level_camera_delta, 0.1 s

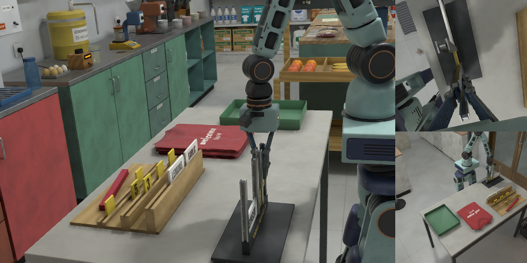R 133 542 1194, 0 100 -1, -95 0 30, 5. Base. Camera 1498, -2 33 94, 100 7 0

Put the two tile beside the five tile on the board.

R500524500500501500495
